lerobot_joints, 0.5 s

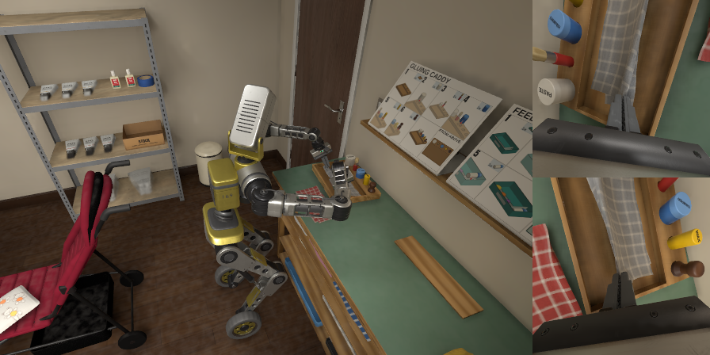R joints 87 25 -91 90 70 -63 -19, 549 -17 71, 41 27 -87, 91 -6 41, 2. L joints 75 48 -73 93 74 -70 -53, 563 203 71, 39 -22 -89, -91 6 -41, 2. Torso joints 308. Base. Camera -217 -1107 1093, 24 76 -60, 95 -30 0
{"right_j1.pos": 86.9, "right_j2.pos": 24.6, "right_j3.pos": -91.1, "right_j4.pos": 90.4, "right_j5.pos": 70.0, "right_j6.pos": -63.3, "right_j7.pos": -19.3, "right_grip.pos": 2, "left_j1.pos": 74.7, "left_j2.pos": 47.9, "left_j3.pos": -72.8, "left_j4.pos": 92.7, "left_j5.pos": 73.9, "left_j6.pos": -70.1, "left_j7.pos": -52.7, "left_grip.pos": 2, "t1.pos": 307.5, "forward.pos": 0.0, "left.pos": 0.0, "turn_left.pos": 0.0}

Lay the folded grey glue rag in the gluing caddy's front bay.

{"right_j1.pos": 84.6, "right_j2.pos": 26.2, "right_j3.pos": -92.6, "right_j4.pos": 96.5, "right_j5.pos": 65.3, "right_j6.pos": -62.9, "right_j7.pos": -13.7, "right_grip.pos": 1, "left_j1.pos": 71.3, "left_j2.pos": 51.7, "left_j3.pos": -73.5, "left_j4.pos": 99.3, "left_j5.pos": 71.4, "left_j6.pos": -67.8, "left_j7.pos": -49.3, "left_grip.pos": 1, "t1.pos": 307.5, "forward.pos": 0.0, "left.pos": 0.0, "turn_left.pos": 0.0}
